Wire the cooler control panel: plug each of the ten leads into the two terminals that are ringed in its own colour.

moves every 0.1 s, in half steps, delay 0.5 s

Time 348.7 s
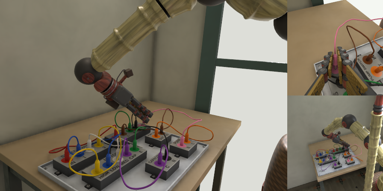C512 R505560439566562543555500416009e543455392

R496500495497500505500
R494498495494500512500
R490498493487500520500
R490496493484500526500
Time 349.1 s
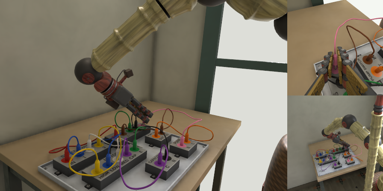C512 R505560439566562543555500416009e543455392

R492498494483500527500
R492500494483500527500
R492500494483500529500
R496502495483500529500
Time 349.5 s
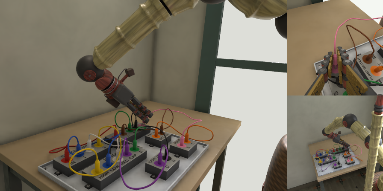C512 R505560438563566541554499416010e544454392

R497500496484500526500
R499500497489500517500
hold
hold
